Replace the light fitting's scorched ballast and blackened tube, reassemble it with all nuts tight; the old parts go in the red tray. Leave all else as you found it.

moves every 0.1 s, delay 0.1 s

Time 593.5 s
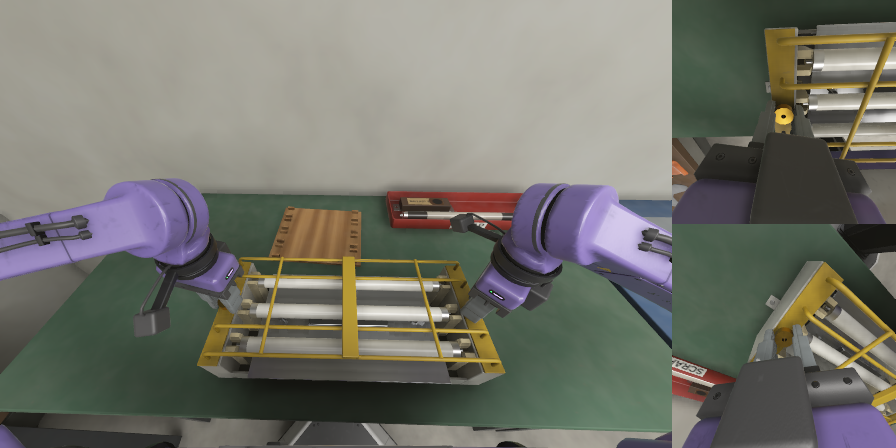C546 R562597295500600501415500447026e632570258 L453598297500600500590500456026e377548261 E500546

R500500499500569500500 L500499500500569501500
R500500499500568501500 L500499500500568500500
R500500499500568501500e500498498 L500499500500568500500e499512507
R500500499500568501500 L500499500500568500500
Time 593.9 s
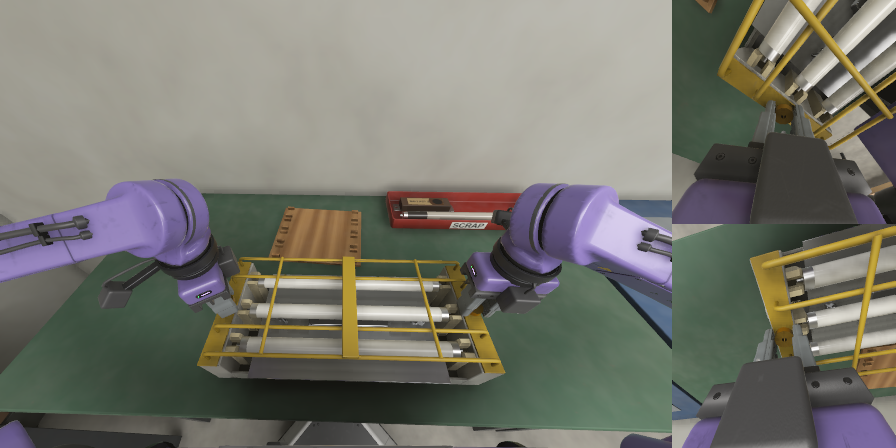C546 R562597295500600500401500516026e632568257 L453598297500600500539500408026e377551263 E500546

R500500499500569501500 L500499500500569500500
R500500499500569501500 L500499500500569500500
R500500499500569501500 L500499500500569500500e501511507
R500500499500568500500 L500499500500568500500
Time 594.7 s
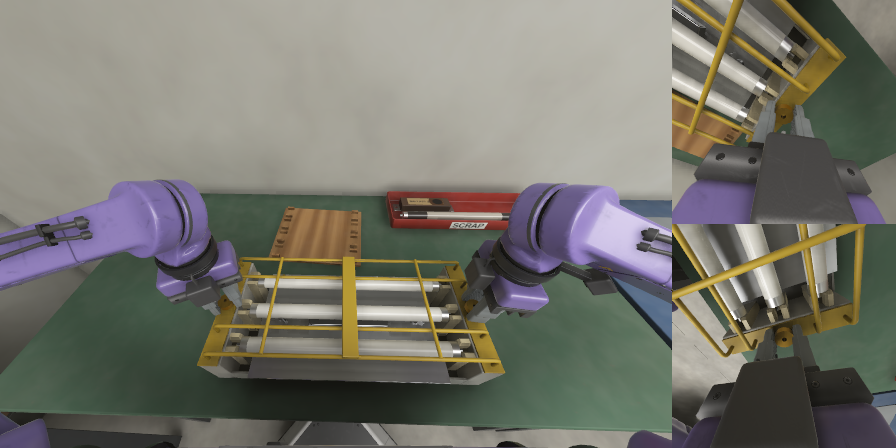C546 R562598295500600500524500597026e633565256 L453598297500600500405500469026e376559267 E500546

R500500499500568500500 L500499500500569500500
R500500499500568500500 L500499500500569500500
R500500499500569500500 L500499500500569500500e502512507
R500500499500569500500 L500499500500568500500
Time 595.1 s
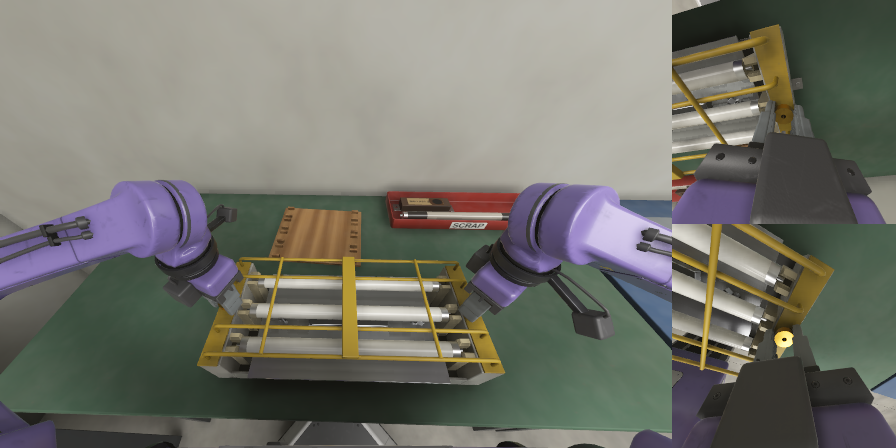C546 R562598295500600500588500548026e633565255 L453598297500600500413500549026e376563269 E500546

R500500499500569500500 L500499500500568500500
R500500499500568500500e500499499 L500499500500568500500
R500500499500568500500 L500499500500569500500
R500500499500566500500 L500499500500566500500e502515507
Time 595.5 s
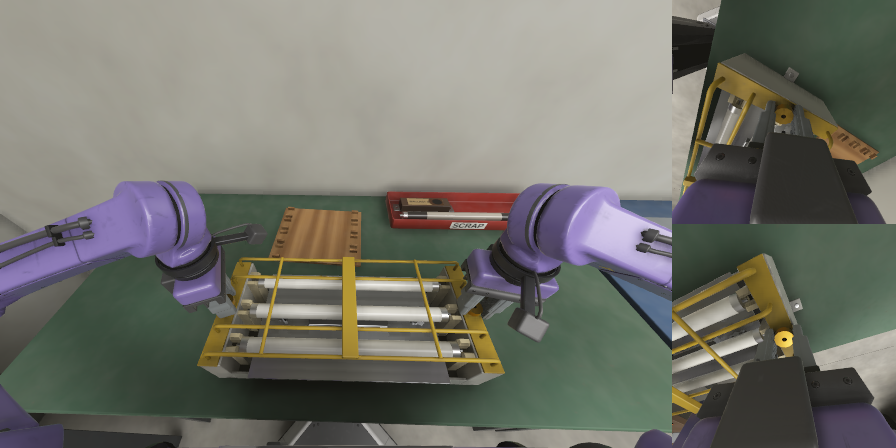C546 R562598295500600500591500458026e633563254 L453598297500600500487500599026e377568271 E500546

R500500499500558500500 L500499500500558500500
R500500499500545500500 L500499500500545500500
R500500499500527500500 L500499500500527500500
hold
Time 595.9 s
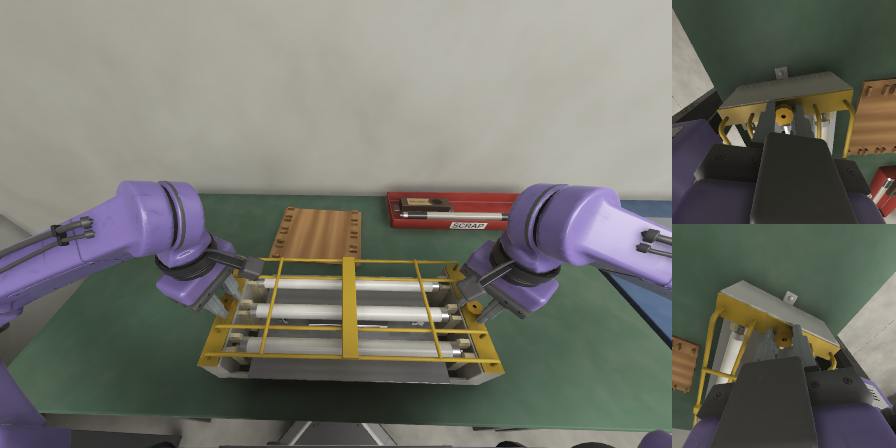C546 R562598295500600500555500417026e633563254 L453598297500600500541500591026e377571273 E500546

hold
hold
R500500499500499500514 L500499500500500500514
hold
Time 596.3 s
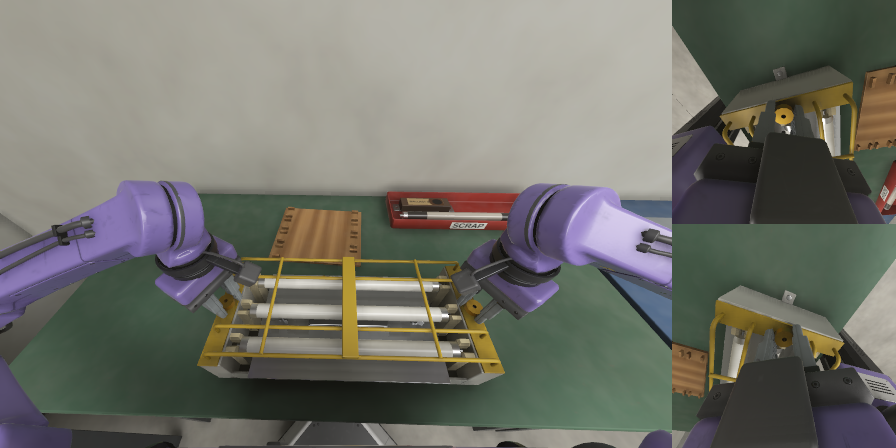C546 R562598295500600500550500413039e633562254 L453598297500600500547500588034e377572273 E500546

hold
hold
L501500499500499500500
R500500500500490500500 L500500499500490500500
R500500500500477500500 L500500499500476500500
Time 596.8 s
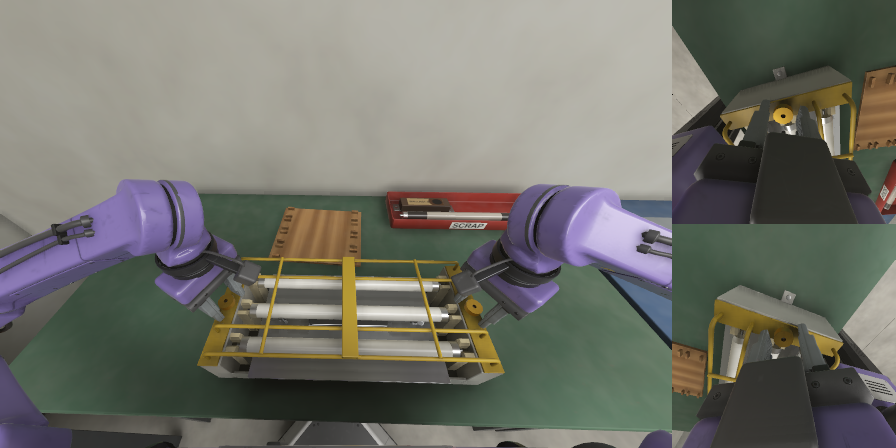C546 R562598294500600500551500414040e633562254 L453598297500600500547500588040e377572273 E500546

R500500500500459500500 L500500500500459500500
R500500500500445500500 L500500500500445500500e499490496
R500500500500436500500 L500500500500436500500
R500500500500433500500e500507504 L500500500500433500500
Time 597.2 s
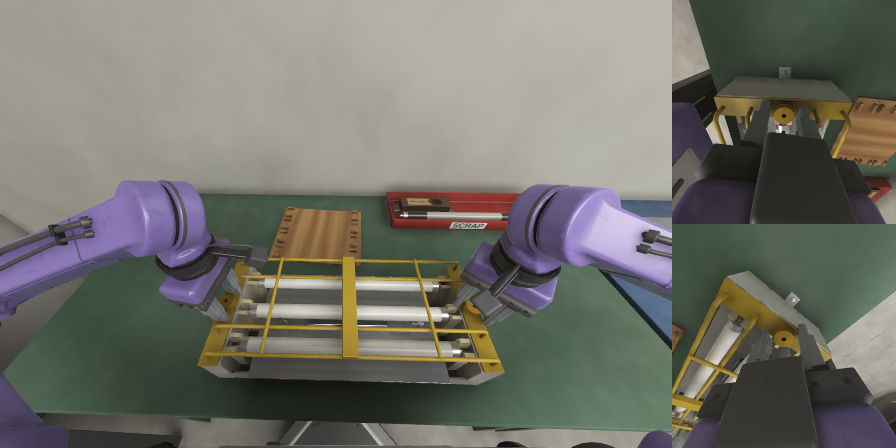C546 R562598295500600500581500441040e633563254 L453598297500600500508500600040e377569272 E500546

R500500500500432500500 L500500500500432500500
R500500500500432500500 L500500500501432500500
R500500500500431500500 L500499500501431500500
R500500500500431500500 L500499500500431500500e499490495
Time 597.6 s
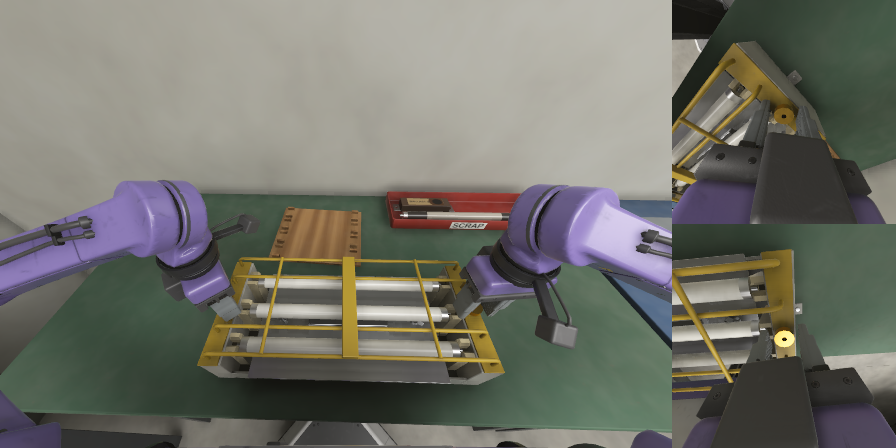C546 R562598294500600500598500518040e633565255 L453598297500600500432500574040e376565270 E500546

R500500500500431500500 L500500500500432500500
R500500500500432500500 L500500500500432500500
R500500500501432500500 L500500500500432500500
R500500500501432500500 L500499500501431500500e499491495
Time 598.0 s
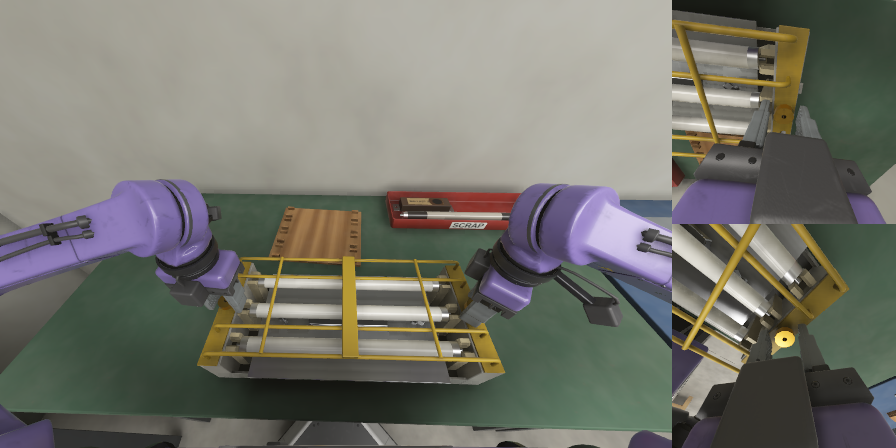C546 R562598295500600500553500585040e633565256 L453598297500600500400500500040e376560268 E500546

R500500500500431500500 L500500500501432500500
R500500500500431499500 L500500500500432500500
R500500500500431499500e500505504 L500500500500432500500
R500500500500432500500 L500500500500431500500
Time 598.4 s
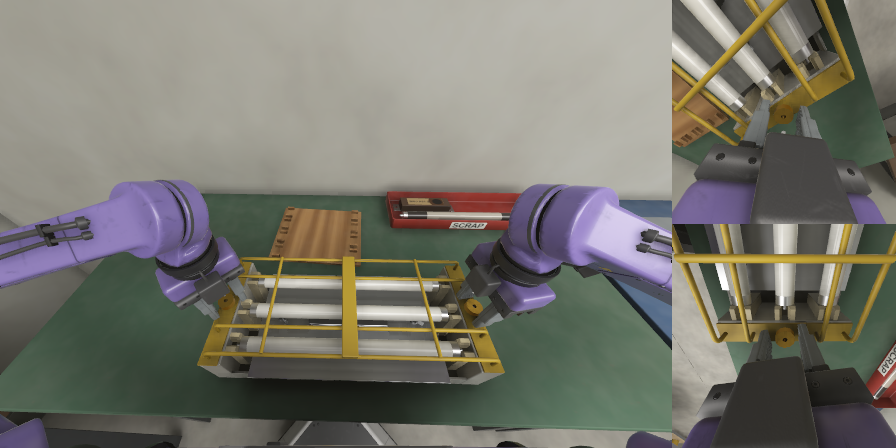C546 R562598295500600500473500596040e633566256 L453598297500600500432500427040e376557266 E500546

R500500500500432500500 L500500500501431500500e500490494
R501500500500432500500 L500500500501432500500
R500500500500431500500 L500499500500432499500
R500499500500431500500 L500499500500432499500e501491494
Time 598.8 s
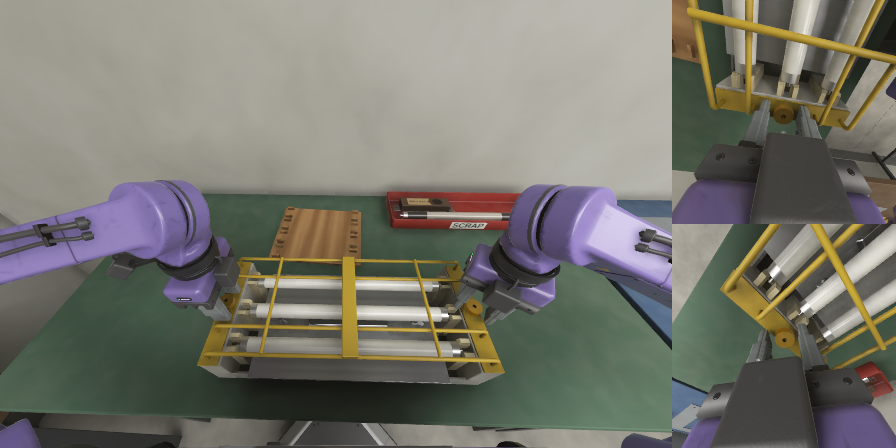C546 R562598295500600500407500536040e632568257 L453598297499600501518501402040e377552264 E500546

R500499500500432500500 L500499500500431499500
R500500500500432500500 L500500500500431500500
R500500500500432500500e500507503 L500500500500432500500e502488494
R500500500500431500500 L500500500500432500500
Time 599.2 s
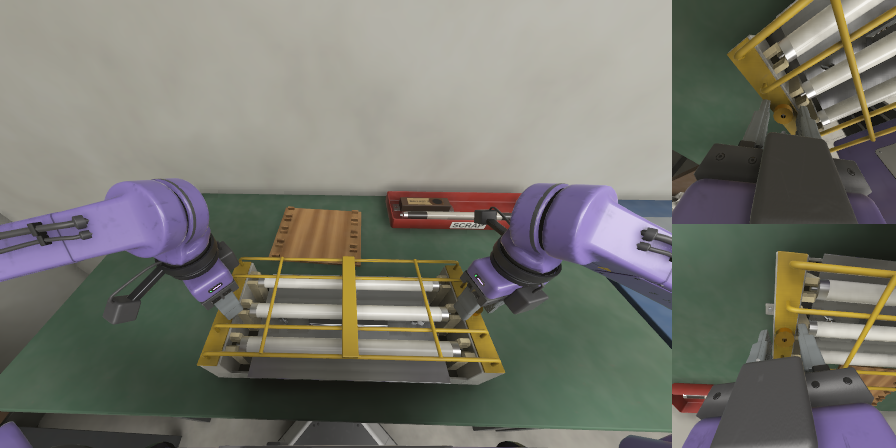C546 R562598295500600500406500466040e632569258 L453598297500600500579500439040e377549262 E500546

R500500500500431500500 L500500499500432500500
R500500500500432500500 L500500499500431500500e503488493
R500500499500432500500 L500500500501432500500
R500500500500432500500 L500500500501432500500
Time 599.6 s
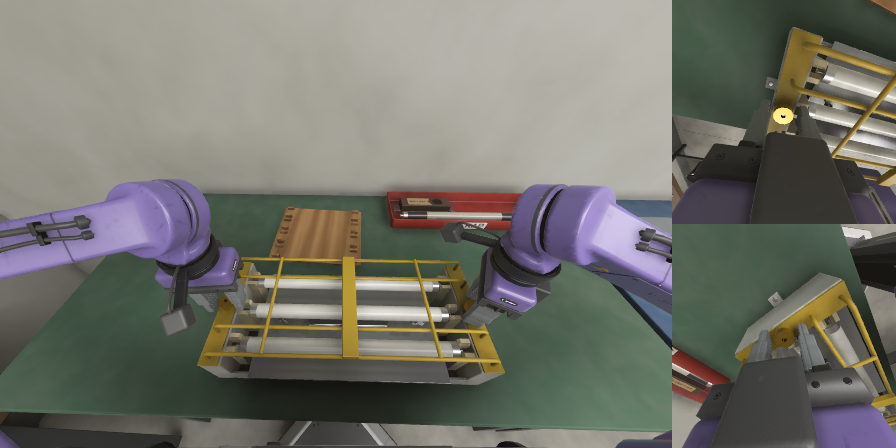C546 R562598295500600500471500404040e632572259 L453598297500600500596500527040e378544259 E500546

R500500500500439500500e499508504 L500499500501439500500e504487492
R500500500500449500500 L500499500500449499500
R500500500500464500500 L500500500500465499500
L499500500500480500500
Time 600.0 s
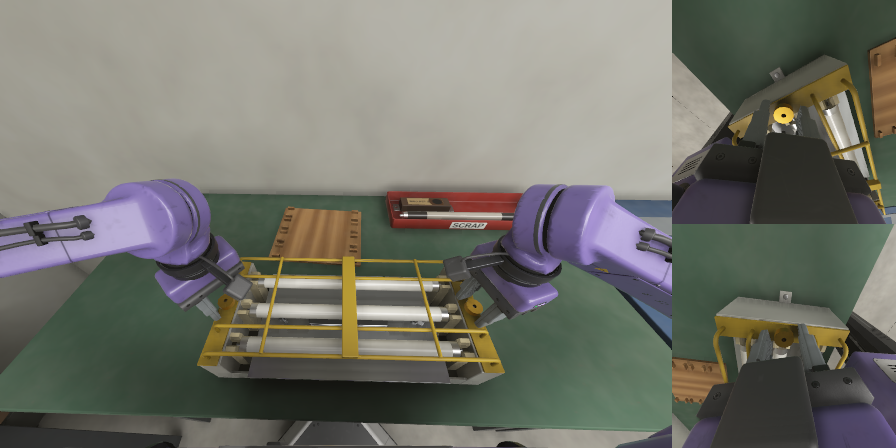C546 R562598295500600500535500406040e632574260 L453598297499600500561500579040e379540257 E500546

hold
hold
R500500500500500500500
hold
